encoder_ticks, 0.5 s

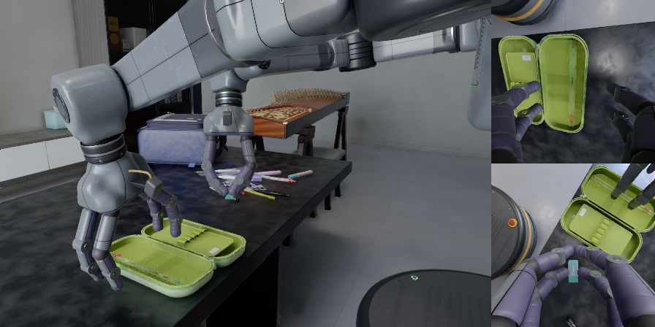R joints 81 11 -91 88 94 -74 44, 560 194 102, -16 27 -95, 85 52 0, 0, tips 23 -7 175, 22 9 176, -22 17 176, -22 -17 176. L joints 78 76 -92 99 98 -72 -73, 592 432 59, -1 -24 -97, 5 97 -24, 115, tips 22 67 176, 22 -67 176, -22 -67 176, -22 67 176. Torso joints 314. Camera 168 816 356, 48 -84 -26, -87 -49 0
2966,2168,1007,3047,3117,1211,2547,0,23,-7,175,22,9,176,-22,17,176,-22,-17,176,2930,2916,1002,3175,3167,1229,1218,115,22,67,176,22,-67,176,-22,-67,176,-22,67,176,314

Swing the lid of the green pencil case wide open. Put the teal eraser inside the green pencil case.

2966,2168,1007,3047,3117,1211,2547,0,23,-4,174,22,5,174,-22,11,174,-22,-11,174,2971,2947,1049,3137,3144,1118,1173,115,22,67,176,22,-67,176,-22,-68,176,-22,67,176,314
